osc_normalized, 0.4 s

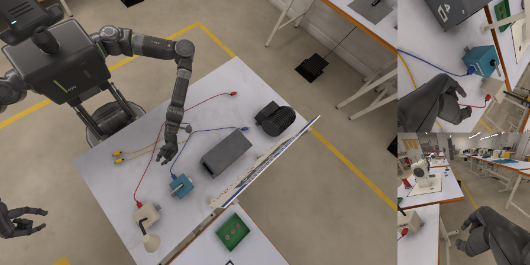R 538 -363 193, 33 52 -79, 85 -53 1, 12, tips 15 28 125, 15 66 126, 7 44 74, -10 40 66, -22 39 60. L 607 76 111, 23 -97 -13, -44 -22 87, 12, tips 15 -28 124, 15 -66 126, 7 -44 74, -10 -40 66, -21 -39 60. Base. Camera 806 38 928, -23 30 -93, 64 76 9

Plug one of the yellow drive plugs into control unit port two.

[0.000, 0.000, 0.000, 0.000, 0.000, 0.000, 0.75, 0.000, 0.000, 0.000, 0.000, 0.000, 0.000, 0.000, 0.000, 0.000, 0.000, 0.000, 0.000, 0.000, 0.000, 0.000, -0.305, -0.243, 0.009, 0.353, -0.489, -0.493, 0.75, 0.000, 0.000, 0.000, 0.000, 0.000, 0.000, 0.000, 0.000, 0.000, 0.000, 0.000, 0.000, 0.000, 0.000, 0.000, 0.000, 0.000, 0.000]
